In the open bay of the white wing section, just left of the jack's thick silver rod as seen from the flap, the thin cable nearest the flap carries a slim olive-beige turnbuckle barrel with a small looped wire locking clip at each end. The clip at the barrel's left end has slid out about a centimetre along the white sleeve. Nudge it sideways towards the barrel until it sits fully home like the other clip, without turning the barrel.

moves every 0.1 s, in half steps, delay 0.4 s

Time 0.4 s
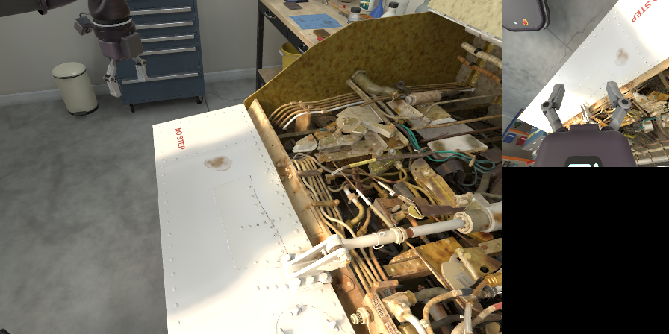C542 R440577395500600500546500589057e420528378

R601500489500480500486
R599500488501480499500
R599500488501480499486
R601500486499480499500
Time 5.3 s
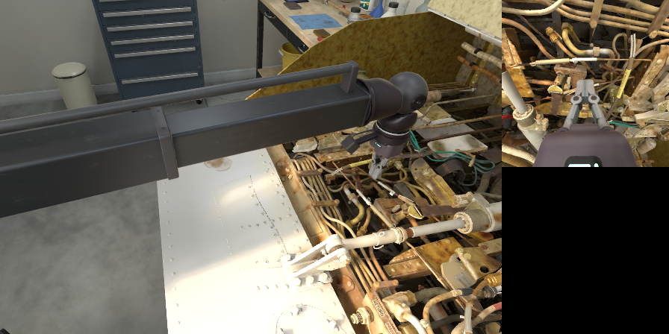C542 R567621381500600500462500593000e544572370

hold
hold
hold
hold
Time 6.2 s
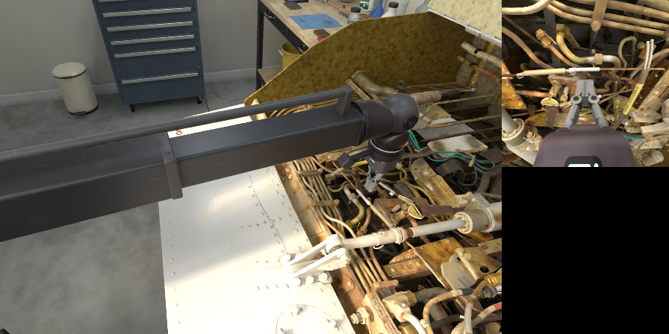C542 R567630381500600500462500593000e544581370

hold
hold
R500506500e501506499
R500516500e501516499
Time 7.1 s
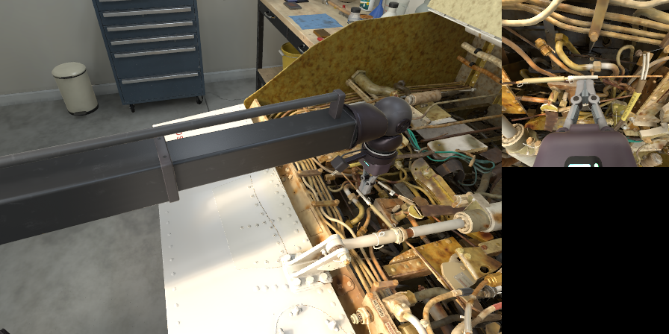C542 R564633381500600500462500593000e541583370

R504500490
R506500489
R506500489
R506500489
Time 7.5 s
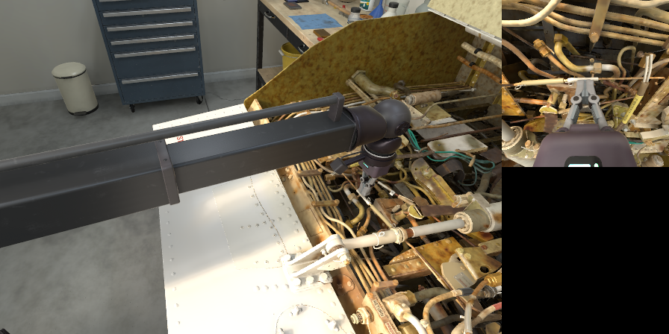C542 R564633381500600500462500593000e541584370

R507500485
R509500480
R509500478
R509500478
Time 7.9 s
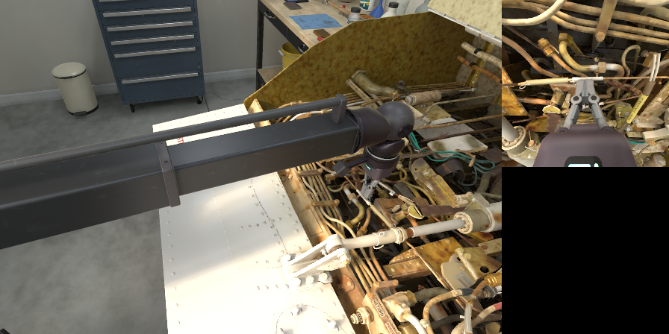C542 R565633379500600500462500592000e542584368

R510502479
R507502482
hold
R501502496
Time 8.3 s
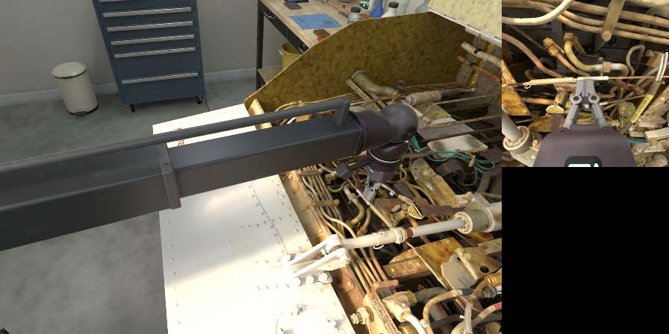C542 R566633377500600501462499592000e543584366

R497502508
R496502513
R497500508
hold
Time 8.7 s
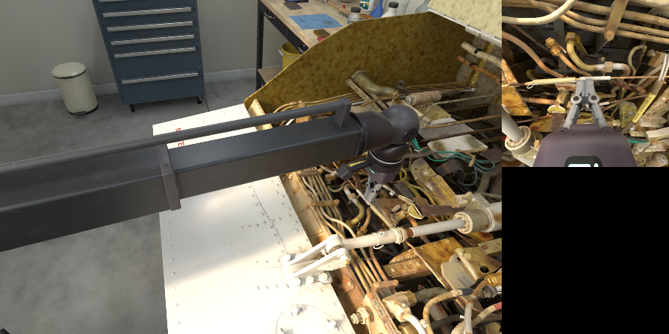C542 R566633376500600501462499592000e544585365

hold
hold
R500490500e500490500
R500474500e500476500
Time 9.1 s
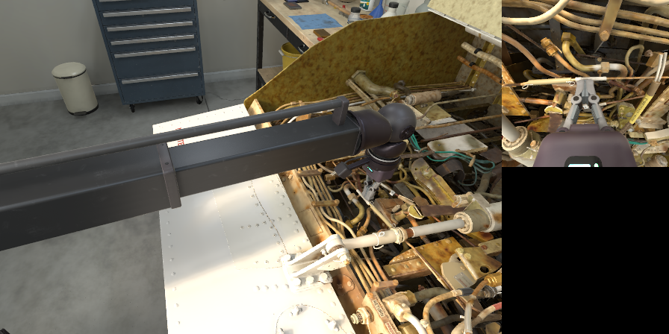C542 R566633378500600500462500593000e543585367

R500460500e500462500
R500450500e500456500
R500440500e500456500
R500442500e500456500
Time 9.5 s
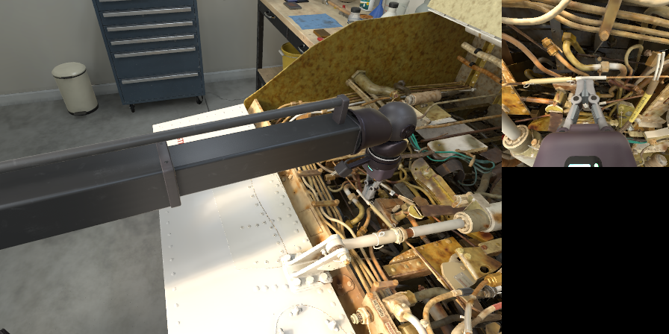C542 R566632378500600500462500593000e543584367

R500444500e500456500
R500444500e500456500
R500442500e500456500
R500448500e500456500
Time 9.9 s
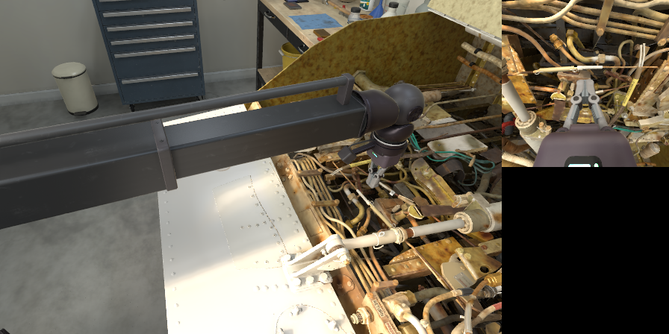C542 R566622378500600500462500593000e543575367

R500460500e500460500
R500478500e500478500
hold
R500502500
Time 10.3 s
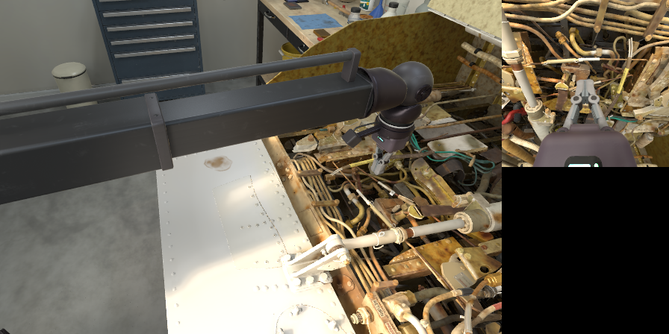C542 R566612378500600500462500593000e543565367

hold
hold
R500500500500500500540
R500500500500500500540
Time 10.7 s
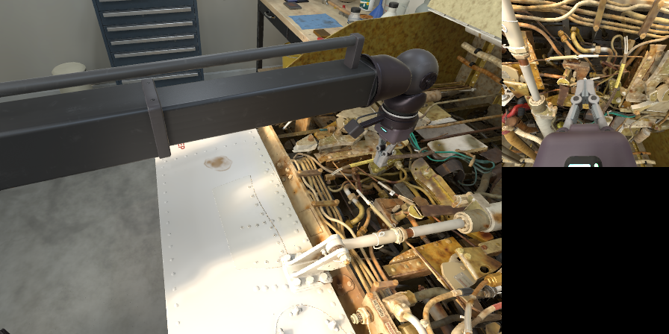C542 R566608378500600500462500593000e543559367

R500500500500500500540
R500500500500500500540
R500500500500500500540
R500500500500500500539
hold
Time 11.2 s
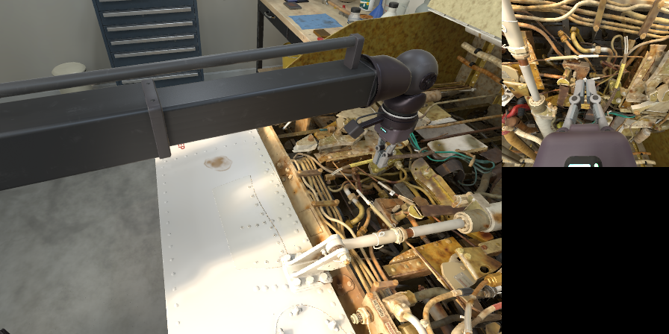C542 R566608378500600500462500593007e543560367

hold
hold
hold
hold
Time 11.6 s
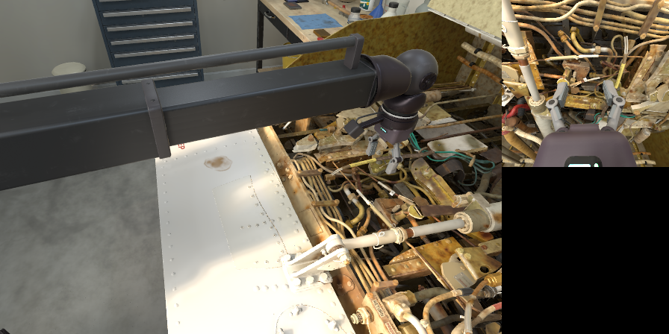C542 R566608378500600500462500593058e543560367

hold
hold
hold
hold
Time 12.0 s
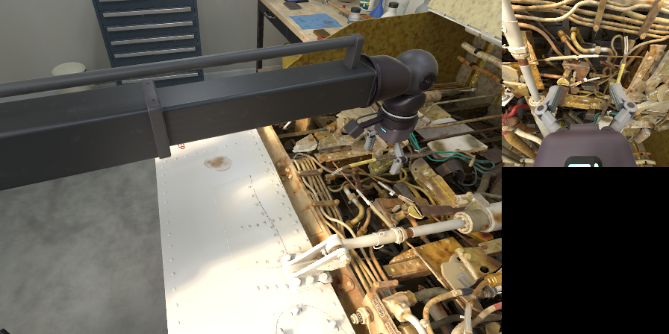C542 R566608378500600500462500593070e543560367

hold
hold
hold
hold
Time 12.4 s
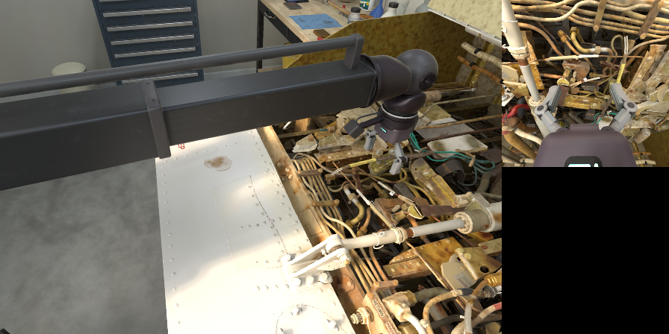C542 R566608378500600500462500593070e543560367

hold
hold
hold
hold
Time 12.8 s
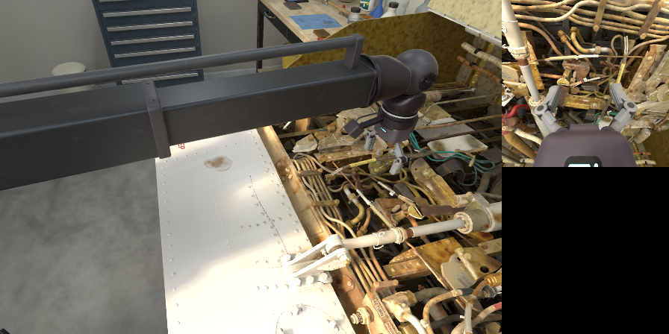C542 R566608378500600500462500593070e543560367

done
